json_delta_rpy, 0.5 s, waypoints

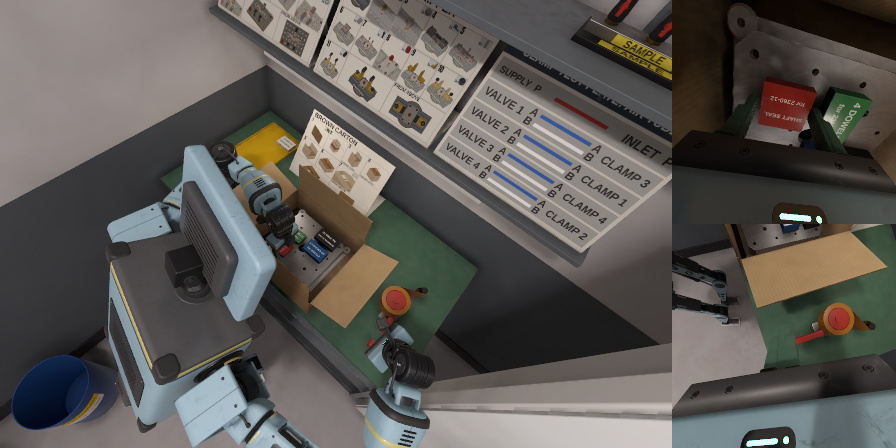R 439 -321 1137, 12 54 -84, 97 13 22, 0. L 399 108 955, 1 -3 -100, 96 27 0, 68. Base. Camera 172 -348 2038, 36 35 -87, 82 -56 11

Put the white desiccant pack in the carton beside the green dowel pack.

{"right": {"position": {"x": 0.0, "y": 0.0, "z": 0.1}}, "left": {"position": {"x": -15.3, "y": 73.9, "z": 120.4}, "rotation": {"roll": -0.8, "pitch": -0.3, "yaw": 0.8}}, "base": {"forward": 0.0, "left": -0.1, "turn_left": 0.0}}
